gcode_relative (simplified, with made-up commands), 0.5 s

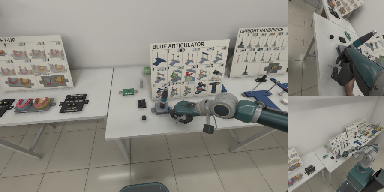R 393 -202 18, 4 6 -100, 60 80 7, 4, tips 17 33 106, 18 61 107, 6 43 74, -10 41 66, -22 39 60. Base. Head -6 49. Camera 129 -12 520, 66 -6 -75, -10 -100 0

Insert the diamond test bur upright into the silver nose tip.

G91 G1 X-0.3 Y1.3 Z-15.7 A0.0 B-0.4 C2.9 S4.0
